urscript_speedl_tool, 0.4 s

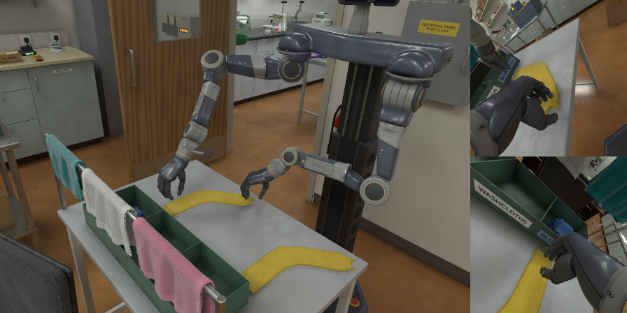R -193 716 1059, 1 100 1, -73 2 -68, 22, tips 15 28 124, 21 65 126, 4 65 126, -13 66 122, -28 68 109. L 103 764 1143, -8 100 2, 97 8 -22, 35, tips 14 -22 124, 22 -73 126, 4 -72 126, -13 -72 122, -28 -72 110. Base. Camera 794, 2 46 89, 100 -4 0

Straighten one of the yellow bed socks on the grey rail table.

speedl(in_tool([0.000, 0.000, 0.000, 0.00, 0.00, 0.00]), a=5) # right
rq_move(196) # right
set_thumb([0.000, 0.000, 0.000]) # right
set_index([0.000, 0.000, 0.000]) # right
set_middle([0.000, 0.000, 0.000]) # right
set_ring([0.000, 0.000, 0.000]) # right
set_little([0.000, 0.000, 0.000]) # right
speedl(in_tool([-0.017, -0.028, -0.007, -0.02, -0.01, 0.00]), a=5) # left
rq_move(155) # left
set_thumb([0.003, -0.001, 0.001]) # left
set_index([-0.002, 0.002, -0.002]) # left
set_middle([0.000, 0.000, 0.000]) # left
set_ring([0.000, 0.000, 0.000]) # left
set_little([0.002, -0.007, 0.000]) # left
set_base([0.000, 0.000, 0.000])
